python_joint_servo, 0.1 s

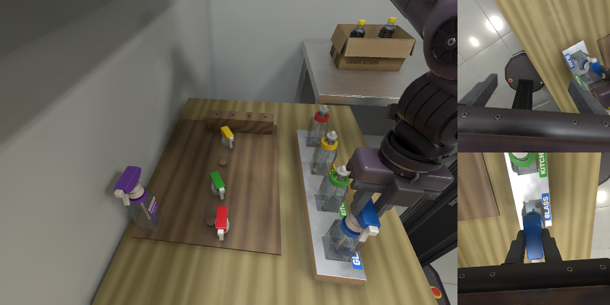R joints 95 59 -110 115 -75 -5 113, 410 -254 210, 0 0 -100, -53 85 0, 24. L joints 146 -8 -135 99 -28 48 -159, 441 -51 385, 0 0 -100, 0 -100 0, 110. Torso joints 922. Base. Camera 723 -284 562, -52 -49 -70, -67 74 -2
right.servo_j([1.666, 1.030, -1.922, 2.015, -1.304, -0.079, 1.980])
right.gripper.move(0.024)
left.servo_j([2.553, -0.141, -2.352, 1.721, -0.487, 0.836, -2.769])
left.gripper.move(0.110)
torso.move(0.922)
base.move(0.000, 0.000, 0.000)

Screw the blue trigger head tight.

right.servo_j([1.665, 1.027, -1.920, 2.006, -1.307, -0.063, 1.983])
right.gripper.move(0.038)
